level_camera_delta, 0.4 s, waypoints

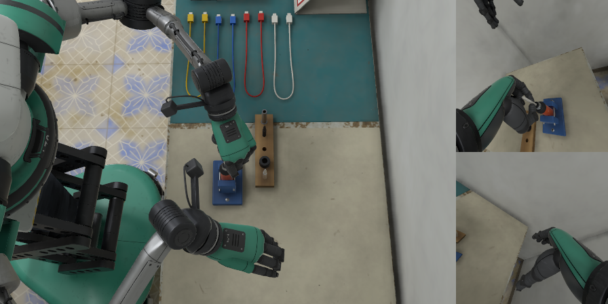R -13 1072 243, 0 100 0, 100 0 -10, 96, tips 15 -12 123, 21 106 124, 4 106 125, -13 107 122, -28 104 102. L -48 1220 462, -3 100 -8, -42 6 90, 0, tips 17 -36 106, 19 -52 109, 7 -44 65, -10 -42 58, -22 -41 52. Camera 1347, -4 93 37, 100 4 0

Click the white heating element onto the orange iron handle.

R499500500500500500500 L512486506500500499502t500503500i500496500m500500500r500500500l500500500
